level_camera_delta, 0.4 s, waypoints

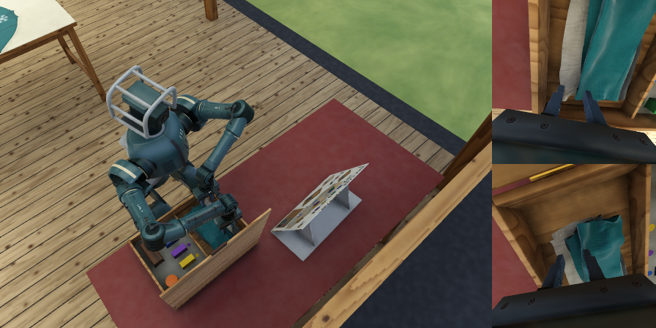R -124 1422 641, -7 100 -6, -81 -9 -58, 36. L -225 1423 775, -8 100 -6, -80 -10 -59, 36. Base. Camera 1485, -3 82 57, 100 3 0

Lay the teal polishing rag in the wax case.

R497451500506507491500 L502453505507500490500 B500500500
